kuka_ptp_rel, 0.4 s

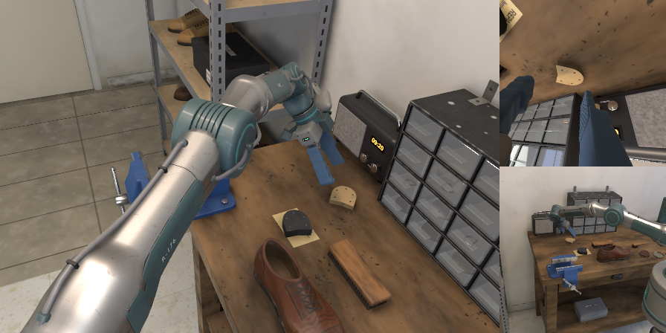R joints 1 74 34 -39 70 104, 825 -165 90, 8 -59 -80, 100 1 10, 75. Torso joints 251. Camera -23 -228 731, 73 26 -63, 36 -93 4

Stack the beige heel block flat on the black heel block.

PTP_REL {A1 0.06, A2 2.54, A3 -5.13, A4 0.36, A5 2.34, A6 -0.81}
